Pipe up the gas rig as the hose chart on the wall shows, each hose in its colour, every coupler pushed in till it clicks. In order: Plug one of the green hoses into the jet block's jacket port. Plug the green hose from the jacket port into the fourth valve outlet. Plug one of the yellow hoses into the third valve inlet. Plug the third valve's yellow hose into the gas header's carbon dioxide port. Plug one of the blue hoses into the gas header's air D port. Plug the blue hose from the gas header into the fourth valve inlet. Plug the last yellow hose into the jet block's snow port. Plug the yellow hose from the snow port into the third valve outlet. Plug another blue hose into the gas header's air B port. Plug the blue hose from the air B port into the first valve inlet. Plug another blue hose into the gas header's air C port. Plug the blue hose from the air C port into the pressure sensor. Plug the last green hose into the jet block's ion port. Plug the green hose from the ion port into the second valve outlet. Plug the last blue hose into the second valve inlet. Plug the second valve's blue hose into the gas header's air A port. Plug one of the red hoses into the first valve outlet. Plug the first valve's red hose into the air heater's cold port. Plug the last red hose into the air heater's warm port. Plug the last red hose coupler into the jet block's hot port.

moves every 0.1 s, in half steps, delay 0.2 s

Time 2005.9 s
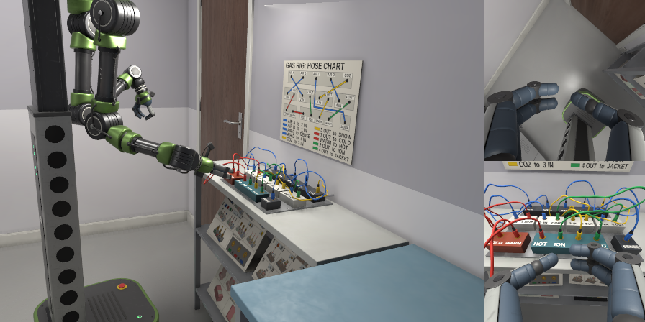C514 R489598593581543540548490413015t500483629i512515630m488515631e375556589 L373570736491594533587524456016t500517630i512484631m488484630e324557661

R517442515483520559500
R519442521491532554500
R519444525499542547500
R519448530505550539500
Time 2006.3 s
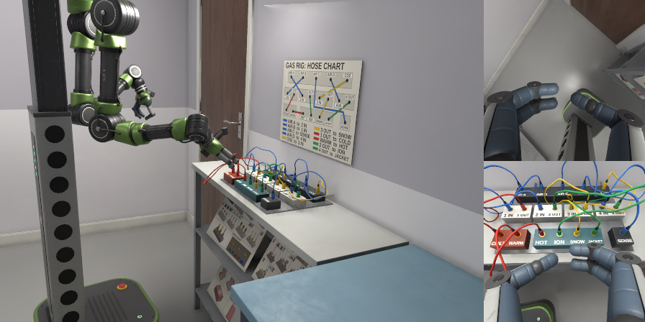C514 R492589594562574526542496409015t500483629i512515630m488515631e382557583 L373570736491594533587524456016t500517630i512484631m488484630e324557661

R520454535510554530500
R524460541514558521500
R530468551518560514500
R536484561521554499500
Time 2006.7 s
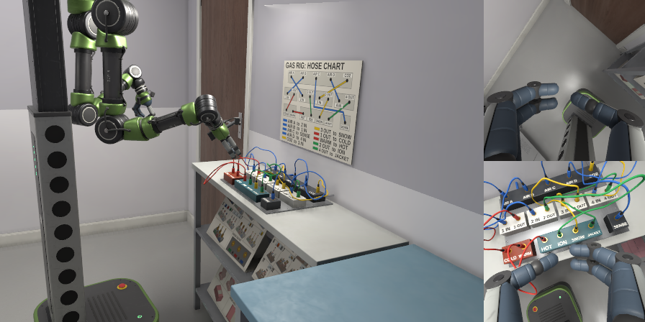C514 R496581599552585511514505401015t500483629i512515630m488515631e386557581 L373570736491594533587524456016t500517630i512484631m488484630e324557661

R541500568522546487500
R545520570521534477500
R548534565521526472500
R553548554515516474500
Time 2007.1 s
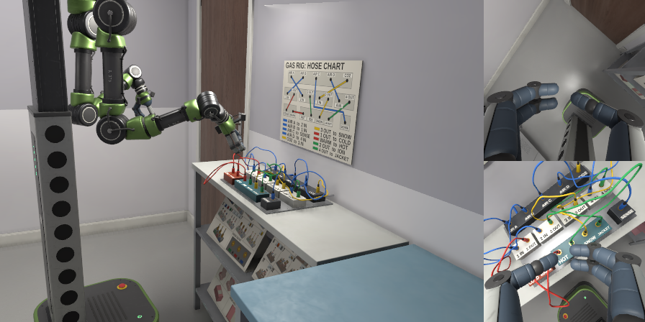C514 R502580608555583506488515402015t500483629i512515630m488515631e386557580 L373570736491594533587524456016t500517630i512484631m488484630e324557661

R555558542513510480500
R558566527507506486500
R560572515
R562574507
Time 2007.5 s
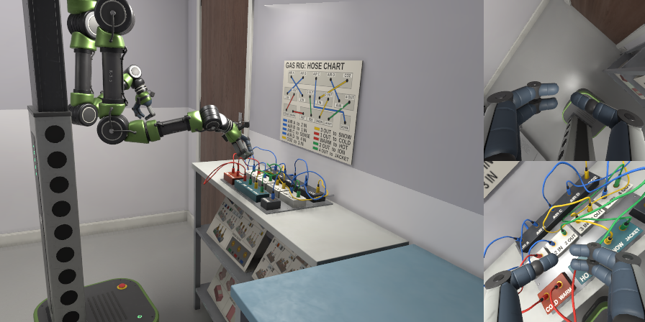C514 R511587617566575507481525405015t500483629i512515630m488515631e386557580 L373570737491594533587524456016t500517630i512484631m488484630e324557662

R561570504
R550558503
R539544502500500500500
R522526500
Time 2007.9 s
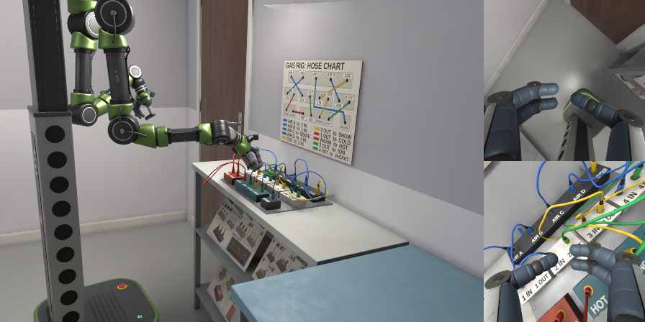C514 R522599619568573507481526405015t500483629i512515630m488515631e395558581 L373570737491594533587524456016t500517630i512484631m488484630e324557662

R511512501
hold
hold
R498500499
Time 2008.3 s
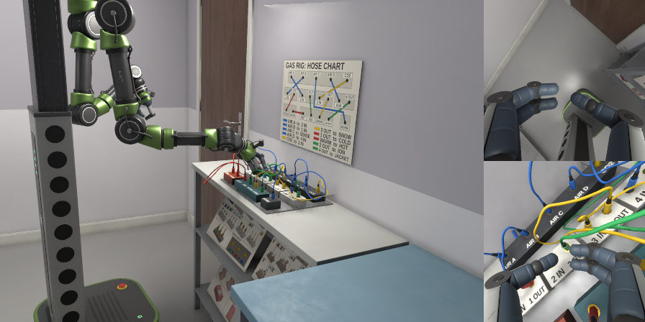C514 R526604620568573507481526405015t500483629i512515630m488515631e400557582 L373570736491594533587524456016t500517630i512484631m488484630e324557661

hold
hold
R498498499
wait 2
R514512503t500501500
R529522504
R529522504
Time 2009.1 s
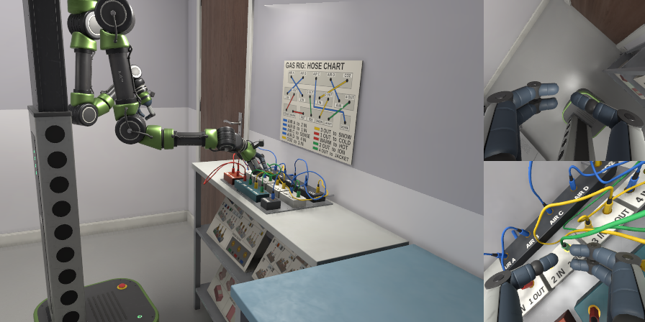C514 R526604620568573507481526405015t500483629i512515630m488515631e401557583 L373570736491594533587524456016t500517630i512484631m488484630e324557661

hold
R504504500
R500498500
hold
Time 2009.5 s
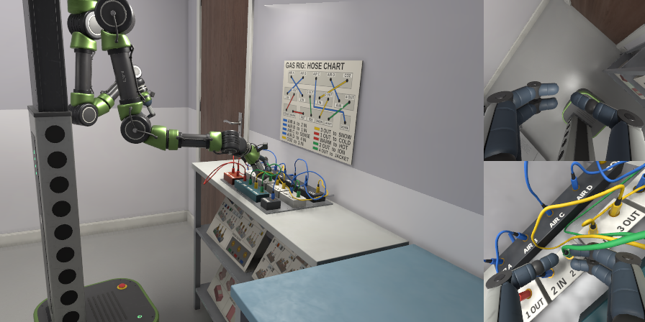C514 R530607620568573507481526405014t500484629i512515630m488515631e405557583 L373570737491594533587524456016t500517630i512484631m488484630e324557661

hold
hold
hold
Rt500505500i500495500m500495500
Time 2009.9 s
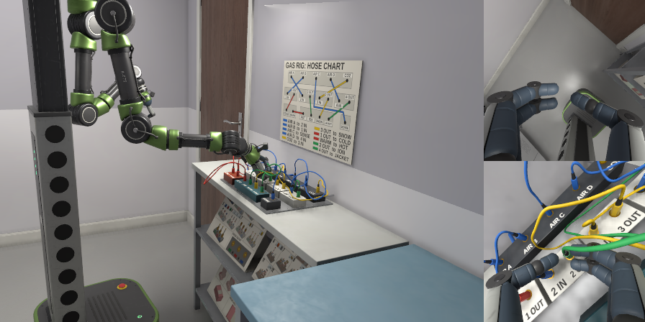C514 R530607620568573507481526405014t500484629i512515630m488515631e405557583 L373570736491594533587524456016t500517630i512484631m488484630e324557661

hold
Rt500505500m500495500
Rt500505500i500495500m500495500
Rt500505500i500495500m500495500
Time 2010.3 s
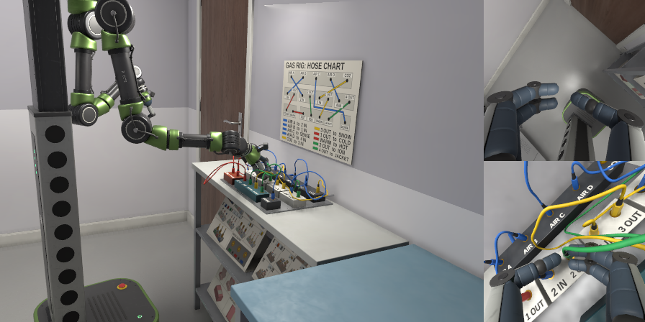C514 R530607620568573507481526405007t500488629i512512630m488511631e405557583 L373570736491594533587524456016t500517630i512484631m488484630e324557661

Rt500505500i500495500m500495500
Rt500505500i500499500m500495500
Rt500499500i500501500m500495500
Rt500499500m500495500
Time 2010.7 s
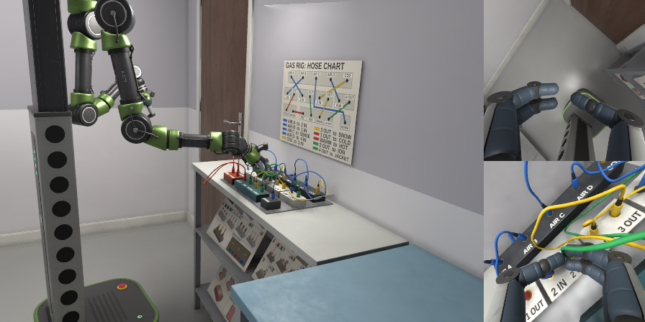C514 R530607620568573507481526405000t500493630i512508631m488506631e405557583 L373570736491594533587524456016t500517630i512484631m488484630e324557661

Rt500508495i500493497m500495497
R498502499t500515489i500487493m500491493
R499506497t500520483i500483489m500487489
R499510497t500518485i500483489
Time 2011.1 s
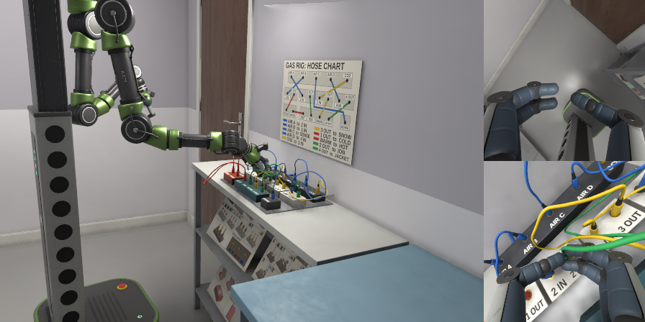C514 R530607620568573507481526405000t500494629i512508631m488502630e405557583 L373570736491594533587524456016t500517630i512484631m488484630e324557661

R497512496m500489492
R497514496
hold
hold
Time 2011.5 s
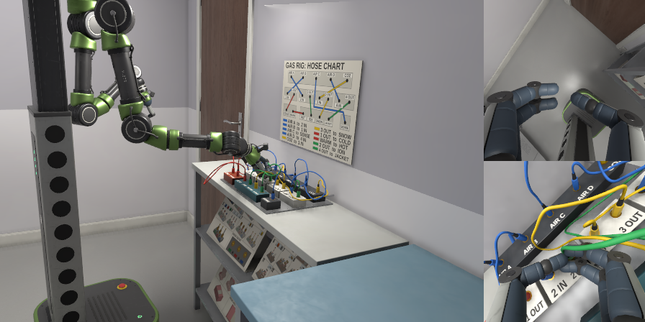C514 R530607620568573507481527405000t500496627i512508630m488499628e406557584 L373570737491594533587524456016t500517630i512484631m488484630e324557661

hold
R496516495
R496520494
R495520493
R492520494
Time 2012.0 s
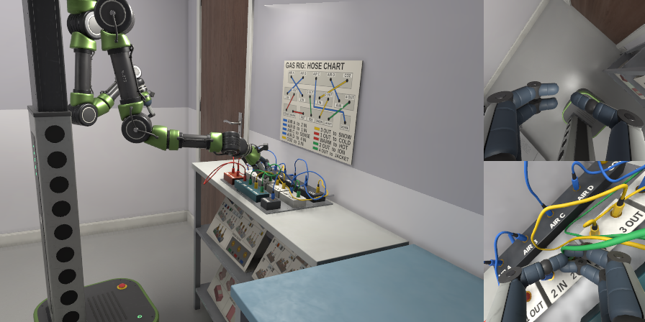C514 R531607621568573507481527405000t500496627i512508630m488499628e406557584 L373570737491594533587524456016t500517630i512484631m488484630e324557661

R493520492
R496520491
R499520493
hold
R497520496
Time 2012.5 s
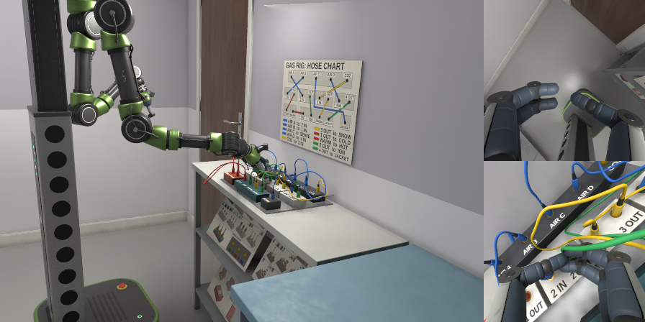C514 R531608620569572507482527405000t500496627i512508630m488499628e406557584 L373570737491594533587524456016t500517630i512484631m488484630e324557661

R495520497
hold
R494520495
R493518492
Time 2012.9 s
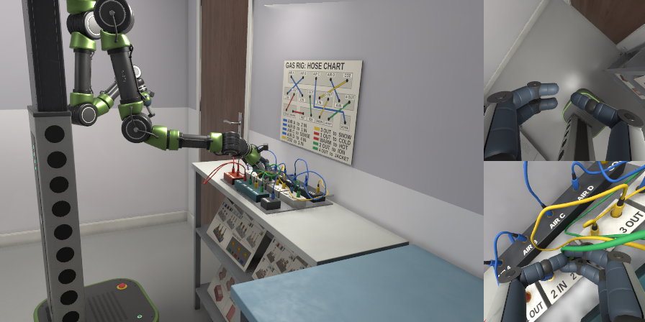C514 R531608620569572507481527405000t500496627i512508630m488499628e406556584 L373570737491594533587524456016t500517630i512484631m488484630e324557661

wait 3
R495522493
R496524494
R494524495
R492524494
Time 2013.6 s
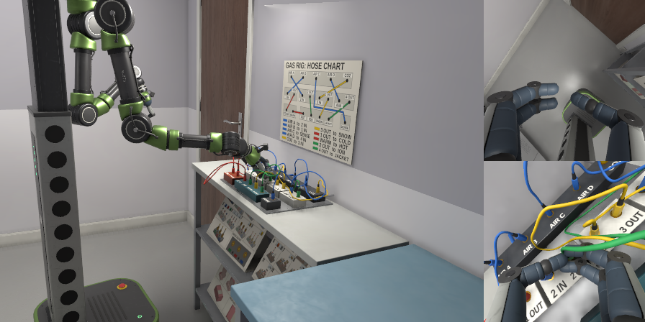C514 R531608620569572507481527405000t500496627i512507630m488499628e406557584 L373570737491594533587524456016t500517630i512484631m488484630e324557661

R493524492
R497524489
R500524491
R501524494
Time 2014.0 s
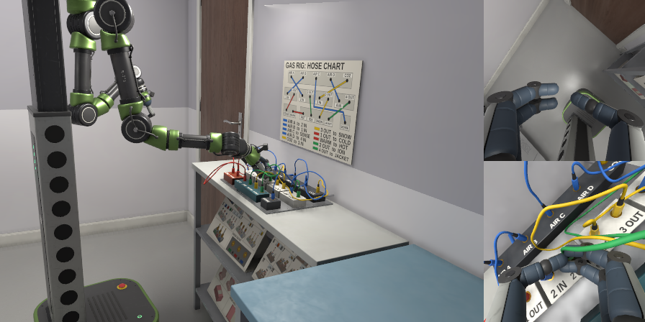C514 R531608620569572507482527405000t500496627i512507630m488499628e406557584 L373570737491594533587524456016t500517630i512484631m488484630e324557661

R497524496
R495524497
R493524496
R492524494
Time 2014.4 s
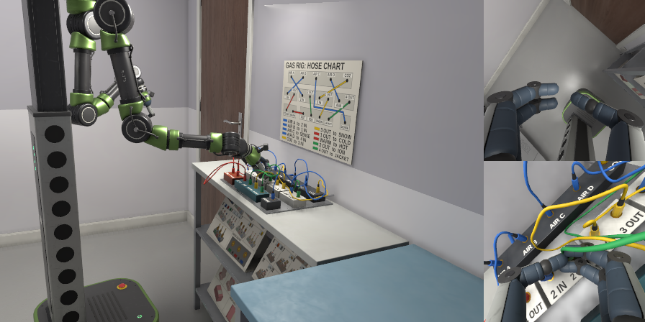C514 R531608620569572507481527405000t500496627i512507630m488499628e407556584 L372570737491594533587524456016t500517630i512484631m488484630e324557661

hold
hold
R496512494t500516488i500485491m500491494
R498500495t500510492i500490494m500497496
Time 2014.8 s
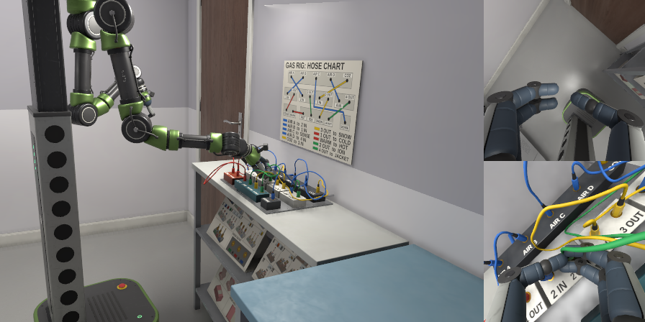C514 R531608620569572507481527405000t500496627i512507630m488499628e406556584 L373570737491594533587524456016t500517630i512484631m488484630e324557661

R498498495t500498499i500500499m500508501
Rt500489502i500508500m500516502
R491494495t500487503i500510501m500515503
R482490495t500487503i500510501
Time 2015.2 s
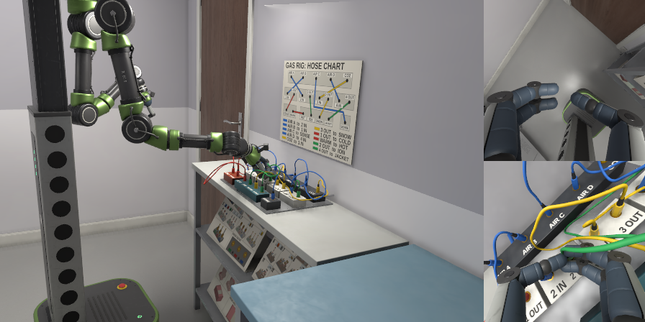C514 R531608620568573507481526405000t500493626i512508629m488505628e406557583 L373570737491594533587524456016t500517630i512484631m488484630e324557662

R471480496t500493502i500504501
R462472496t500499500
R453462496t500501500
R446454495
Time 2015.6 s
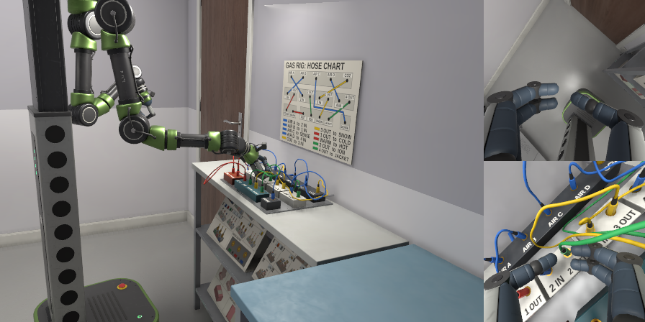C514 R528606619568573507481526405018t500481630i512517631m488515631e404557583 L373570736491594534587524456016t500517630i512484631m488484630e324557661

R440448494t500501500
R441446492
R458460494
R477478497
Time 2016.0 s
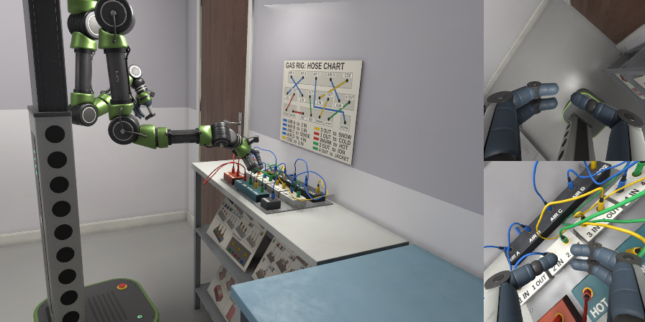C514 R518598619568573507481526405016t500483629i512516631m488516631e392558581 L373570736491594533587524456016t500517630i512484631m488484630e324557661

R491492500
hold
hold
hold
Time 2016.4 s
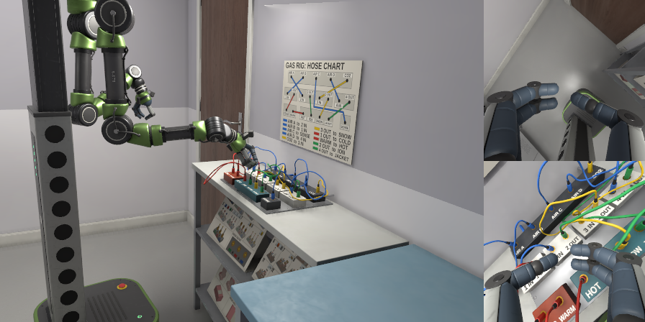C514 R515595618568573507481526405016t500483629i512516631m488516631e390558580 L373570737491594533587524456016t500517630i512484631m488484630e324557662

hold
R487482495
R476464494499498502500
R460444486497498505500
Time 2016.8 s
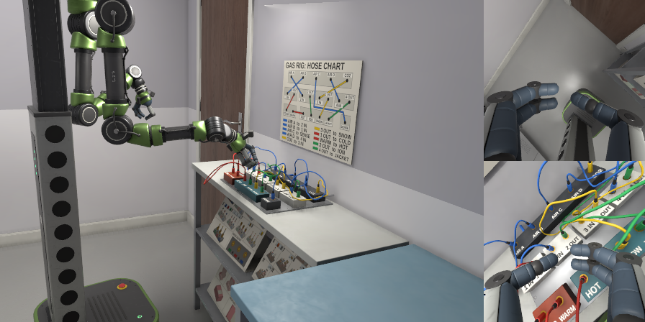C514 R515595618568573507481526405016t500483629i512516631m488516631e390558580 L373570736491594533587524456016t500517630i512484631m488484630e324557661

R451432477495494509500
R446432461492492516500
R443438449486486522500
R444454433482478527500
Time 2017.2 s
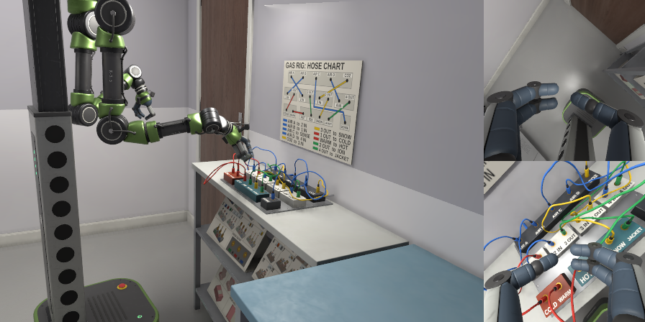C514 R508585615564576507483523404016t500483629i512516631m488516631e385557580 L373570736491594533587524456016t500517630i512484631m488484630e324557661

R446472425478468525500
R451492425478456516500
R458510433480446503500
R465524446482440491500
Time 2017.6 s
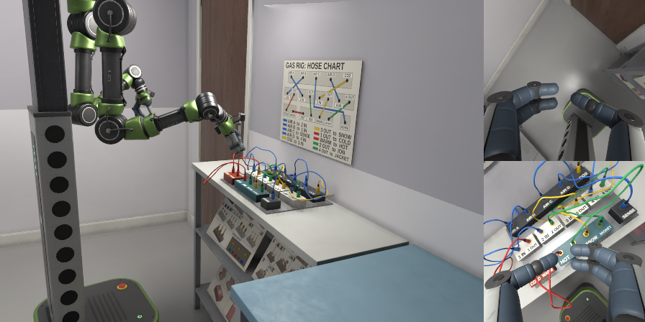C514 R499579604553584507496512401016t500483629i512516631m488516631e386557581 L373570737491594533587524456016t500517630i512484631m488484630e324557662

R471536456485440481500
R474544462489444472500
R476548468493448465500
R476552472500458455500
